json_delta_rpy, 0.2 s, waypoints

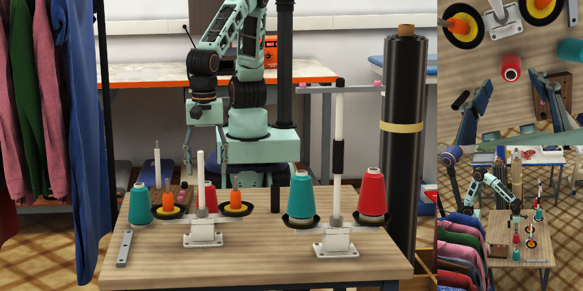R 455 -139 161, 0 1 -100, 0 -100 -1, 76. Base. Camera 2078 -131 656, -97 2 -26, 2 100 -2

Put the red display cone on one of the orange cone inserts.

{"arm": {"position": {"x": -0.2, "y": -1.0, "z": -14.5}, "rotation": {"roll": 0.0, "pitch": 0.1, "yaw": 0.1}}, "base": {"forward": -0.1, "left": 0.0, "turn_left": 0.0}}
